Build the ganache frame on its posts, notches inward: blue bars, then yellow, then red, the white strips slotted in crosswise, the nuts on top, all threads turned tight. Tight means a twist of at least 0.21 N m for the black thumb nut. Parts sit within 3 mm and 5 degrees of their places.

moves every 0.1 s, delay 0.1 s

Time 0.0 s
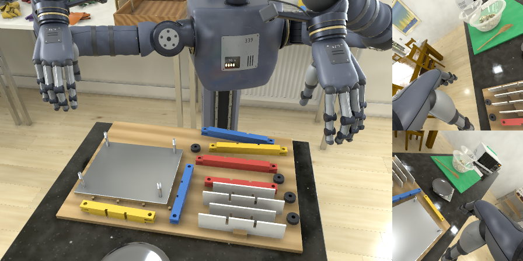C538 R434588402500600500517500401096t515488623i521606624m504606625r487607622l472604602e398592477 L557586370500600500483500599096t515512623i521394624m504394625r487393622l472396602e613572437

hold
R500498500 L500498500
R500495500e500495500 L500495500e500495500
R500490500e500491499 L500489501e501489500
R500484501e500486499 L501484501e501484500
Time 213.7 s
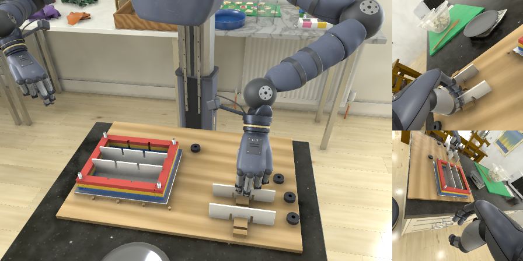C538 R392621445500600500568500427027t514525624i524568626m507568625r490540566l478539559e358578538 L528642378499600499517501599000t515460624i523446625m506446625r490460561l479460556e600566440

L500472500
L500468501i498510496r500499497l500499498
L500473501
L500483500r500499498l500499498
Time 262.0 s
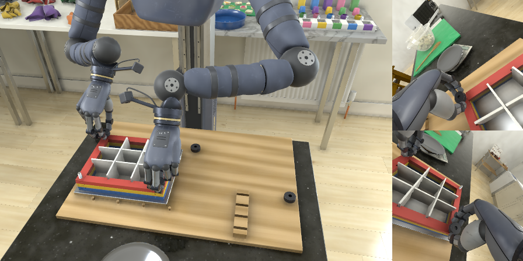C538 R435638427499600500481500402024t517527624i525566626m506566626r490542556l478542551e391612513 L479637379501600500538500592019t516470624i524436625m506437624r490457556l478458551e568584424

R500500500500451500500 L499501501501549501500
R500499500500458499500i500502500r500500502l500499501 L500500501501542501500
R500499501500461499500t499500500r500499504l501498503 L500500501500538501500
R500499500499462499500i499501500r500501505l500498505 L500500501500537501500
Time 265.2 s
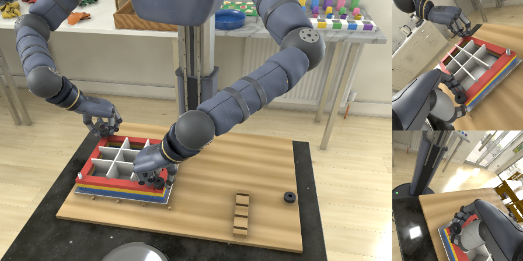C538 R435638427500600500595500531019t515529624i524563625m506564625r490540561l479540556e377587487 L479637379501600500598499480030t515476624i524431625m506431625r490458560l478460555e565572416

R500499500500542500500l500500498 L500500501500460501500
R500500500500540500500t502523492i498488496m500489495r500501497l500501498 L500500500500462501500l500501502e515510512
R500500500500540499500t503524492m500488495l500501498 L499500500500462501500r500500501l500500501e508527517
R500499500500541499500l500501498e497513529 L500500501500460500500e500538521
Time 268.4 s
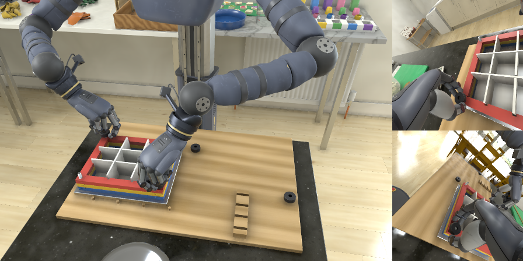C538 R435638427500600500600500492030t515524625i524569626m507569625r490541564l478539559e376591493 L479637379501600500590499544019t515471624i523437625m506437624r490460559l479460554e572576421

R500500500500463500500 L500500500500539500500l500499498
R500500500500461500500r500499501 L499500500500541500500
R500500500500458500500 L499501500501544500500t501473490r500499499l500499499
R500500499500458500500 L499501500501548500500
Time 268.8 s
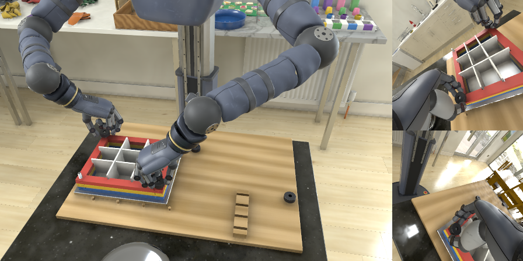C538 R435638427500600499588500548030t515524625i524569626m506569625r490540566l479539559e383587480 L479637379501600500599499487018t516471624i524437625m505438624r490459557l478459552e563575416

R500500499500462501500 L499501501500554500500e450497483
R500500500500472501500 L498501501500558500500i498515495m501510496r499499499
R500500500501486500500 L498501501501560500500
R499500500 L498500501501555500500
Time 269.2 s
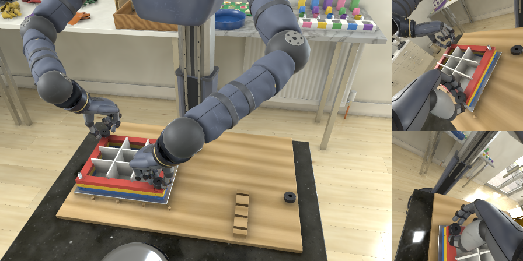C538 R436638427500600500556500583030t515524625i524569626m506569625r490540566l479539559e389584472 L479637379500600499560500420018t516471624i524437625m506437624r490458556l478458551e540573411

R499500500500500500500 L499500501500545499500
L499500501500532499500
L499500501500516499500
hold
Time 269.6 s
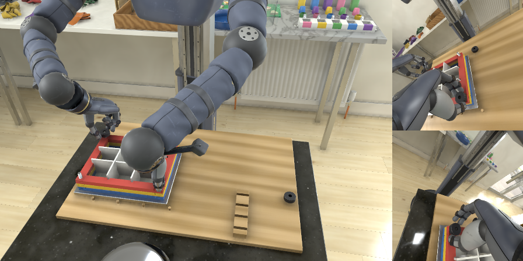C538 R435638427500600500555500584030t515524625i524569626m506569625r490540566l479539559e389584472 L478637379499600500507500400019t516471624i525437625m506437625r490457556l478458551e525570410

hold
hold
Rt500507500i500494500m500495500 L499501501500498499500t500485496i498508498m500506498
R499500500500501500500 L499501501500494500500t500499500i500501500m500501500
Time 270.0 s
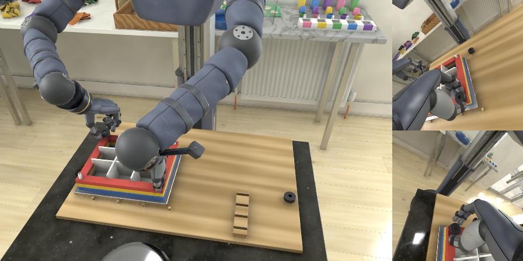C538 R436638427500600500555500584030t515524625i524569626m506569625r490540566l479539559e389584472 L478637379500600500506500400019t516471624i525437625m506437625r490457556l478458551e524570410

R500500500500502500500t500503500i500494500m500495500 L499501501500480500500t500501500i500499500m500499500e522502498
R500500501500503500500t500500499i500494500m500495500 L499501501500466500500t500502500i500497500m500497500
R500500501500505500500t501509498i499496499m500497499 L500501501500453500500t500503500i500496500m500496500
R500500500500510500500t502521494i499493497m500494497r500501498l500500498 L501500501500444500500
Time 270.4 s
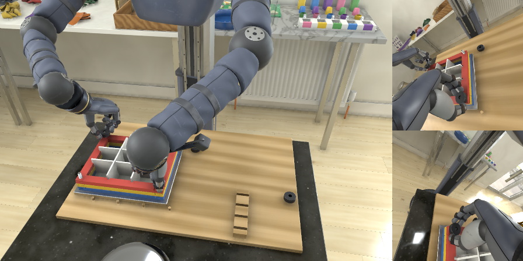C538 R435638427500600500558500582022t514526625i524563626m506564626r490540566l479539559e389584473 L478637379500600500541500409025t515474624i525434626m507435625r490457556l478458551e539573410

R500500500500522500500t504531489i498489495m500489494r500500497 L502500501500440500500e566508514
R500500500500533500500t504531488i498486495m500487494l501500497 L502499501500440501500
R500500501500538500500t504530489r500500497 L501499502500447501500m500499500r500501501l500501501
R500499501499538499500t504529489r500500497l501501498 L500499501500455501500i499499500r501503503l500500503
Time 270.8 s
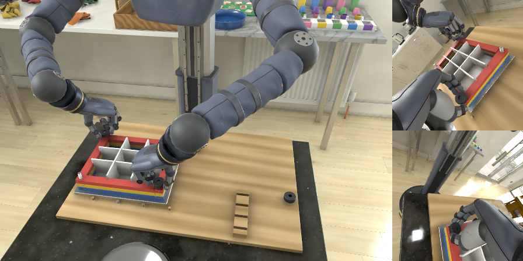C538 R435638427500600500583500556019t514529624i524563625m507564625r490540563l479539557e383588481 L478638379501600500596499471029t516476625i525432626m507432625r490457556l478458551e563575416

R500499501499537499500l500500498e480507530 L500499501500459501500t499500500r500502506l500501504
R500500500500537500500r500500497l500500498 L500500501500460501500r500500505e519505512
R500500500500537500500 L500500501500461500500r500500503l501502504e511521517
R499499500500538500500t505529489r500501497l500501498 L500500501500460500500i499500500r500500502e502536522
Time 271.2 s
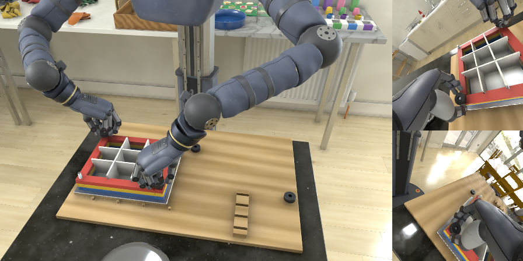C538 R435638427500600500600500504019t514529624i525562625m507564625r490540560l479540554e376591493 L478637379500600500595500530030t515476625i524431626m507431625r490459562l478459555e571577422

R499500500500541499500 L499499500499455500500r500500502l501501503e491549528
R499500500500546499500 L500500500500449500500r500500502e478553529
R500500500500549500500t505529489r500501498l500501498e504521533 L501501500500445499500r500500502l500500502
R499500500500551500500e516530531 L501501499500443499500r500500502
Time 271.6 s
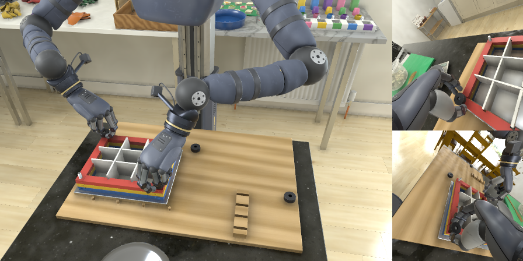C538 R435638427500600500583500444018t515530624i525563626m507564625r490541558l479541553e373596507 L478637379499600501555500583030t515476625i523431626m507431625r490460564l479461558e564597432

R499500500500554500500 L500500499500448499500
R499500499500556500500r499501499 L500500500500457499500
R499500499500556500500 L500501501500472499500
R499500499500556500500 L501501501500487499500
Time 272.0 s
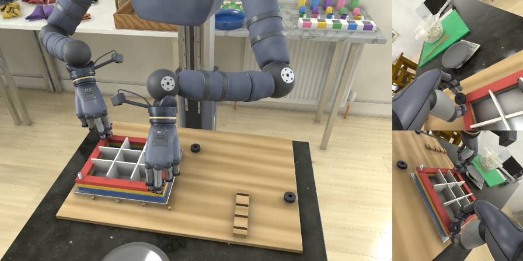C538 R435638427501600500519500402019t516530624i525563626m507564625r490542556l478541551e386609514 L478637379499600500490500599030t515476625i523431626m507431625r490460566l478461560e549604435

R499500499500551501500
R499500499500542501500 L501501500501500499500
R498500499500528501500
hold
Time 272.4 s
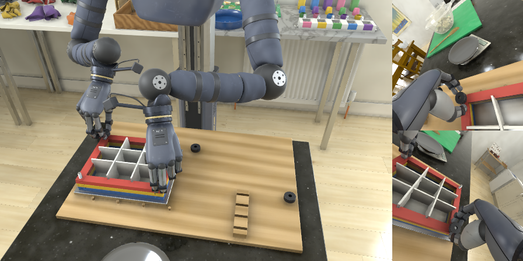C538 R436638427501600499453500412019t516530624i525563626m507564625r490542556l478541551e405618512 L479637379500600500484500599030t515476625i523431626m507431625r490460566l478461560e548605435

hold
R498499499501500501500
hold
Rt501529489i497485494r500501500
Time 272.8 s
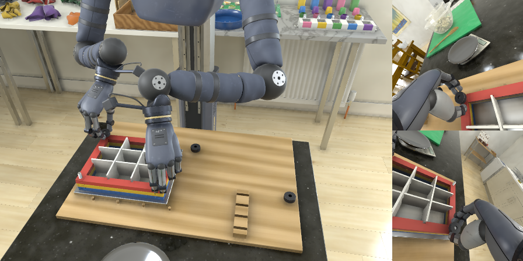C538 R435638427500600500448500415019t517529625i525563626m507563625r490542556l478541551e406618511 L479637379500600500484500599030t515476625i523431626m507431625r490460566l478461560e548605435

Rt501527490i497486495m499489495 Lt500498500i500502500m500501500
R498500499499498500500t500514496i498493498m499494498 Lt500494500i500506500m500505500
R498500499500496500500t501500500i500501500m501500500r500499500 L499500500500501500500i500506500
R498500499500485500500t500499500i500502500m501502500 L499500500500502500500t500495500i500507500m500505500
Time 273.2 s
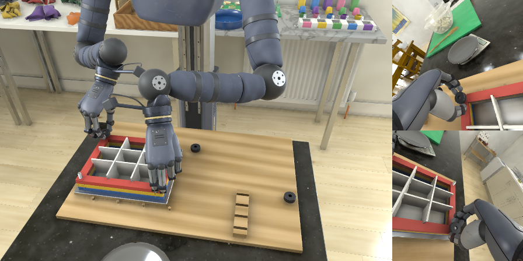C538 R435638427501600499449500414019t517529625i525563626m506563625r490543556l478541551e405618511 L479637379500600500484500599024t515473625i524434626m507434625r490460566l478461560e548605435

R498500499500470501500t500498500i500503500m500503500 L499500500500503500500t501494499i500504499m499503499
R499500499500457501500t499497500i500504500m500504500 L499500500500504500500t502483495i499508497m499507497r500500498l501500498
R500500500500448500500t498497499i500505500m500505500r500499502l500499501e447471504 L499500501500507500500t503473490i498513495m499511495r500500497
R500500500500443500500t498498499i499503500m500503500r500499504l500499503 L500500500500516500500t503472489i498514495m500512495l501500497
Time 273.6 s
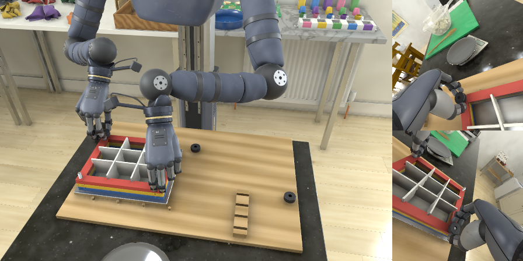C538 R435638426499600500493500400027t517525625i525567626m507567625r490542556l478541551e389611514 L479637379500600500489500599020t515471625i524436626m506436625r490460565l479461559e550604435

R500500500500442500500t498499500i499501500l501497504 L500500500500529500500t503472489i498515495m500514494r500500497
R500499500500443499500t499500500r500499506l501499505 L499500500500542500500r500500497l501500497
R500499500500444499500t499501500e479472477 L499501500500551500500i497515495
R499499499500447499500r500500504l500500503 L499500500500553501500r500500497l500500498
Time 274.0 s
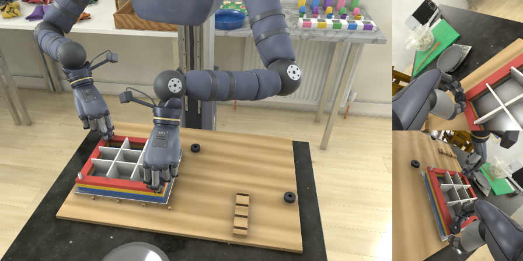C538 R435638427499600500569501427031t515523624i524569626m507569625r490540562l479539556e374597507 L479637379501600500537499593018t515470624i524437625m506436625r490460561l479461555e563597433

R499499499500450498500r500500502 L499500500501550501500l500500498
R499499499500453499500r500500502l500500502 L498501501501548501500e514470482
R500500500500455499500 L498501501500546501500t502472489r500499498l500499498e507464476
R500500500500457500500 L499501501500544501500e498465475
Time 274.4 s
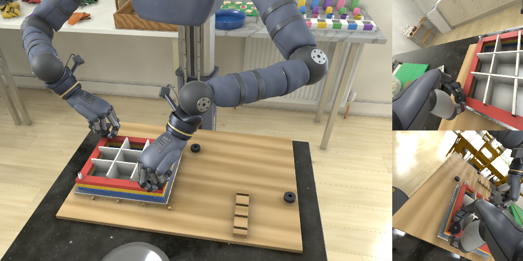C538 R435638427499600500600501491030t515524624i524569626m507569625r490540565l478539559e376591493 L479638379501600500590499544019t515471624i523437625m506437625r490460559l479461553e570584425

R499500500500457500500 L499501500501544500500
R499499499500456500500 L498501500501546500500m500512495r500499499l500499499
R500500499500456500500 L498501501501547501500
R500500499500459500500 L498501501501551501500
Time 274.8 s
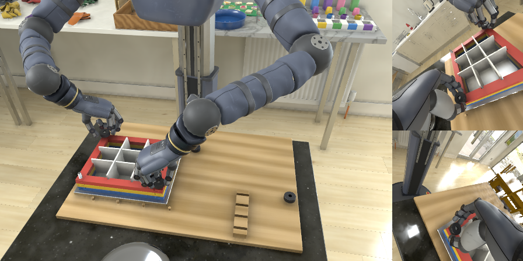C538 R435638427500600499585500553030t515524624i524569626m507569625r490540566l478539559e384587479 L479638379501600500598499481019t516471624i523437625m506437625r490459557l478459552e561579418

R500500500500464500500e518486474 L498502501500557500500r499499499l500499499
R499500500500477501500 L498502502500560500500
R499500500500491501500 L498502502500559499500
L497501502501551499500
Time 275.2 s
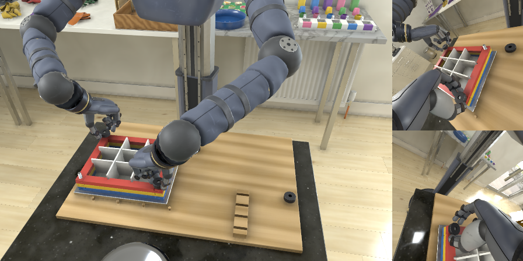C538 R435638427500600499555501583030t515524624i524569626m507569625r490540566l478539559e389583472 L479638379499600499553500415019t516471624i524437625m507437625r490458556l478458551e537575412

L498501502501541499500
L498501502501525499500
R500500500 L498501502500511499500
hold
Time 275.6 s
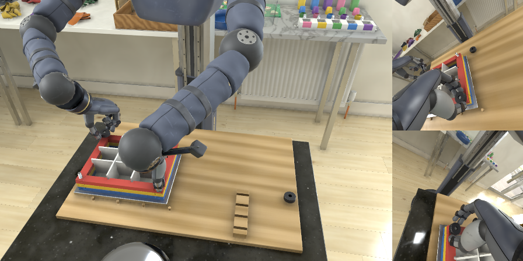C538 R435638427500600500555501584030t515524624i524569626m507569625r490540566l478539559e389583472 L478638379500600500507500400019t517471624i524436626m507437625r490458556l478458551e524572411

hold
Rt500505500i500494500m500495500 L498501502501498499500t499482494i499509497m499507497
R499500500500501499500 L498501502501493499500t500497500i500502500m500501500
R499500500500502499500i500494500 L498502502500480500500t500501500i500499500m500499500e522505499
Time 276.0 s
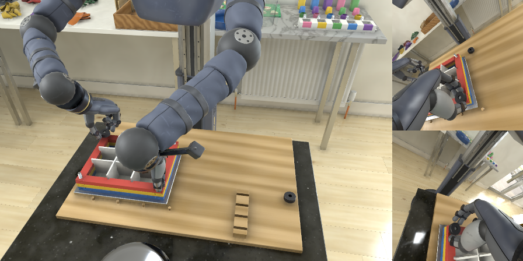C538 R435638427500600500555501583025t515526624i524567626m507567625r490540566l478539559e389583472 L478638379500600500508500400019t517471624i524436626m506437625r490458556l478458551e525572411

R500500500500503500500t500499500i500496500 L498502502500466500500t500502500i499497500m500498500
R500500500500505500500t501510497i499494498m499496498r500500499 L500502502500453500500t500503500i499497500m500496500
R500500500500510500500t503521493i498490496m499491496r500500497l501500497 L501501501501444500500t500503500i499496500e563515511
R500500500500522500500t503525492i498489496m499489496 L501500501501440500500i500497500
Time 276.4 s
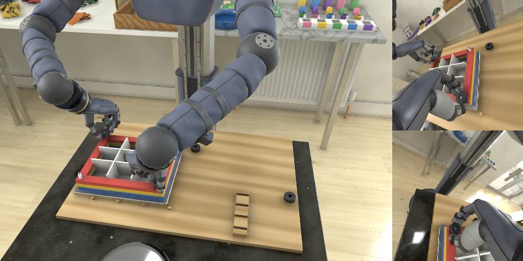C538 R435638427500600500560500580021t514528624i524563626m506565625r490540565l478539559e388584473 L478638379500600499558499419027t516475625i524433626m507434625r490458556l478458551e545577413

R500500500500533500500t503519494i498491497m500492497r500500497e482506521 L500499502500440501500m500499500r500501501l500501501
R500499500500539500500i498490497m500491497r500500497l501501498 L500499502500446501500t499500500m500499500r500503503
R500499500500540500500t502519494i498489497l501501498 L500499502500453501500r500501506l501502505
R499500500500540499500t502520494r500500497l500501498 L500500502500456501500
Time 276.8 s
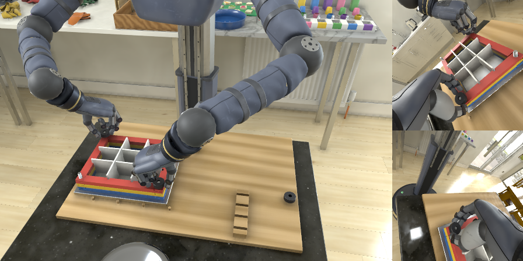C538 R435638427500600500591500542020t515529624i524563625m506564625r490540561l479540555e380587484 L478638379501600500599499488030t516477625i524430626m507432625r490460558l478459552e566579419

R499500499500539499500t502521493i498489496r500500497l500500498 L499500502500457501500e518514517
R500499499500539500500i498488496m499490496l500500498 L499499501500457500500r500500502l500500502e506531523
R500500499500541500500t503523492r500501498l500501498 L499500500500455500500r500500502l500500502e494542527
R499500499499545500500t503524491i498486495m499489495l500501498 L500501499500451500500r500500502e486540525
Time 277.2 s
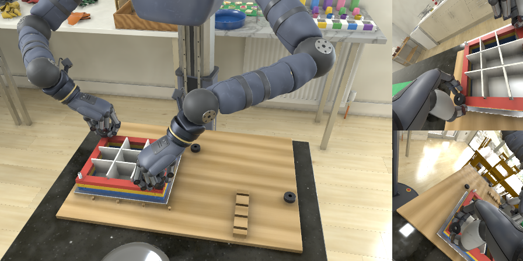C538 R435638427500600500599500486019t515529624i524564625m506564625r490540558l479540553e374591497 L478638379500600500587500549030t516476625i524430626m507431625r490459563l478460556e569589428

R500499499499548500500t503525491m500489495r500501499e497515534 L501501499500448500500r500500502l500500502
R500499499500551499500t502526491i497485495m500488495r500501499l500501499e508524532 L501500498500445499500
R499499499500553499500 L500500499500444499500r500500502
R499500498500554500500t502526490r499501499 L500501500500451499500l501500501
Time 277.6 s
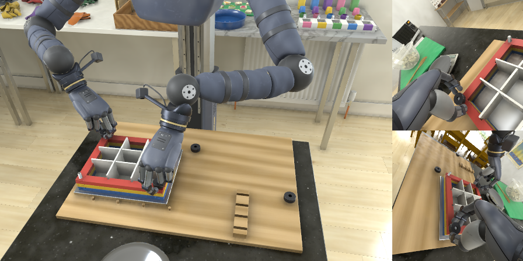C538 R435638427500600500565500424019t515529624i524563625m506564625r490541557l478542551e375599510 L478638379499600500529500596030t516476625i524430626m507431625r490459565l478460558e557602435

R499499498500555500500 L501501500500462499500
R498499498500556500500 L501501501501478499500
R498499498500556501500r500501499
R498499498500548501500
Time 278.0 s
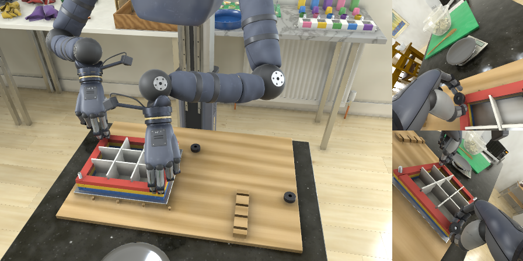C538 R435638427501600500491500400019t515529624i524563625m506563625r490542556l478542551e393613513 L478637379499600500484500599030t516476625i524430626m507431625r490459566l479460559e547606436

R498499498500537501500 L500501500500500499500
R498499498500521501500
R498499499500508501500
hold
